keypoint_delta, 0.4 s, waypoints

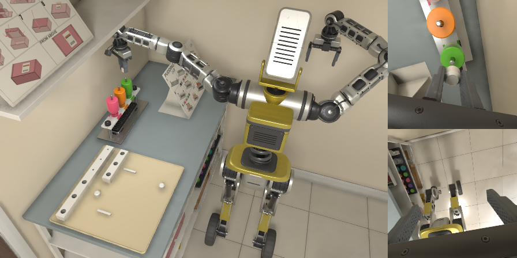R 613 834 1329, 0 100 0, 95 0 -30, 110. L -341 958 1420, 0 100 0, -67 0 74, 25. Base. Camera 1250, 1 70 72, 100 -2 0

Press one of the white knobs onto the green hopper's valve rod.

L501522499516500482483500519 B500500500
